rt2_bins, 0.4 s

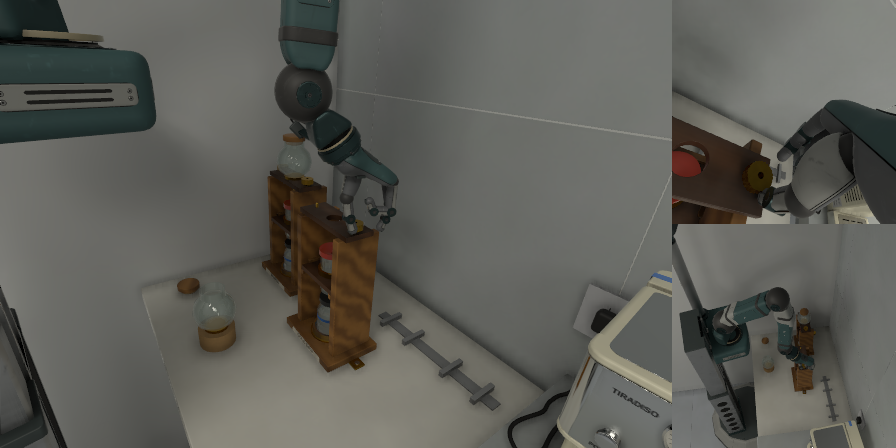R 417 -174 291, 0 0 -100, 88 -47 -1, 21, tips 13 20 124, 15 70 125, 7 43 74. Base. Camera -13 -530 540, 64 65 -41, 72 -69 4

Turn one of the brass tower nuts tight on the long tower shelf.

0 136 148 128 128 129 141 210 129 129 128 128 128 128 128 128 128 128 128 128
